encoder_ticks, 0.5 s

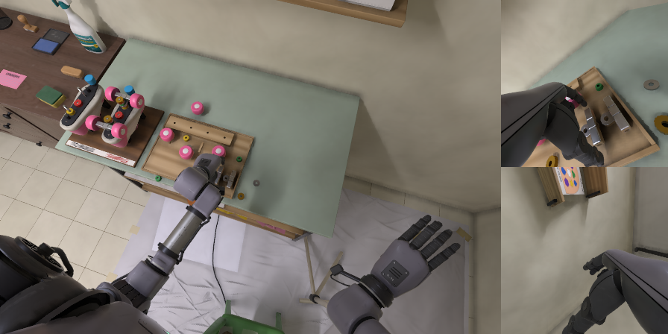R joints -26 0 136 123 21 -151, 444 -255 299, 75 -49 -44, 58 16 80, 96, tips 15 -12 123, 26 105 124, 5 106 125, -16 106 122, -40 102 103. L joints -15 -2 102 -16 -52 24, 389 294 38, 0 0 -100, -94 -33 0, 57, tips 15 2 125, 25 -95 125, 5 -44 74, -11 -40 66, -27 -38 60. Torso joints 602. Base. Head 33 69. Camera 207 30 869, 30 20 -93, 54 -84 0
1747,2052,3595,3452,2286,330,96,15,-12,123,26,105,124,5,106,125,-16,106,122,-40,102,103,1874,2028,3213,1870,1451,2321,57,15,2,125,25,-95,125,5,-44,74,-11,-40,66,-27,-38,60,602,0,0,2048,2423,2831

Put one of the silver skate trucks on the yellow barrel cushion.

1747,2052,3595,3452,2286,330,96,15,-12,123,26,105,124,5,106,125,-16,106,122,-40,102,103,1877,2030,3183,1865,1478,2331,57,14,2,125,25,-95,126,5,-43,74,-11,-40,66,-27,-38,60,602,0,0,2048,2421,2830
